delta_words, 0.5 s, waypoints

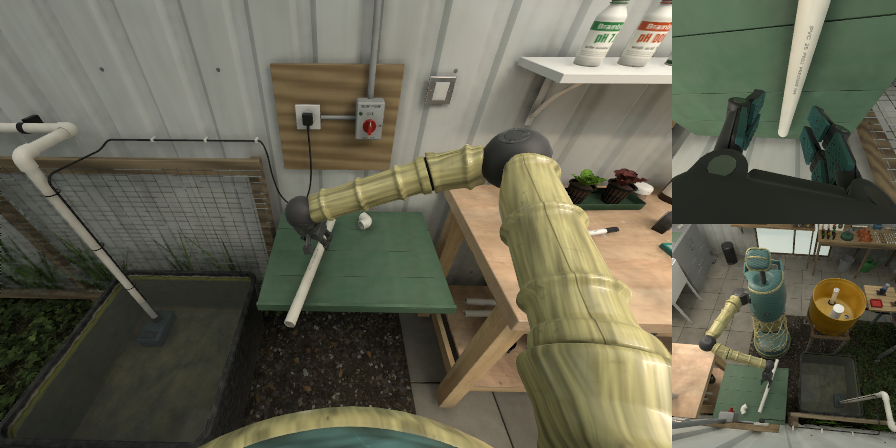R -59 643 655, 14 88 46, -93 -5 37, 58. Base. Head -9 41. Camera 1497, 0 66 75, 100 0 0

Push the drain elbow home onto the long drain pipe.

R right 56 up 8 away 55 tipnear 12 cw 27 tipleft 14 B500500500 E500500
